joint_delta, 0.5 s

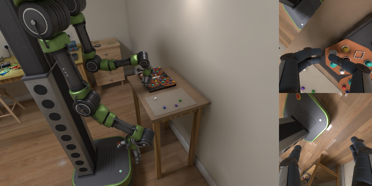R joints 17 0 57 15 -112 24, 256 -248 631, -29 8 -95, 73 -63 -28, 126, tips 0 -75 146, 12 74 147, -12 74 147. L joints -10 -3 101 -27 -85 -116, 459 182 820, -9 -14 -99, 58 80 -17, 15, tips 0 15 128, 12 -17 131, -12 -17 130. Torso joints 675. Base. Camera 329 -868 1505, 5 81 -58, 99 -12 -9

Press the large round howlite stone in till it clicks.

R501498503500499500500 L523508515511487467507t500505502i500501500m500500500 B500500500
